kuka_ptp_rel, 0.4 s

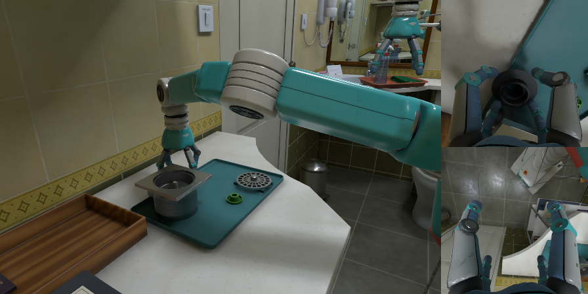R joints 137 28 -89 66 134 -97 -23, 419 21 288, 0 0 -100, 0 100 0, 126, tips 0 -73 123, 72 0 123, 0 72 123, -72 0 123. L joints 101 83 -114 60 -61 77 -78, 494 614 48, 0 1 -100, 39 -92 0, 75, tips 0 44 123, 44 0 123, 0 -44 123, -44 0 123. Torso joints 312. Base. Camera -227 746 400, 88 -30 -36, -33 -94 -2

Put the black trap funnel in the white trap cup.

L: PTP_REL {A1 -0.02, A2 -0.05, A3 0.02, A4 -0.04, A5 0.01, A6 0.00, A7 0.01}
L: GRIP(59.1)
L: SET_thumb({thumb_x 0.0, thumb_y -6.4, thumb_z 0.1})
L: SET_index({index_x -6.0, index_y 0.0, index_z 0.0})
L: SET_middle({middle_x 0.0, middle_y 6.0, middle_z 0.0})
L: SET_ring({ring_x 6.0, ring_y 0.0, ring_z 0.0})
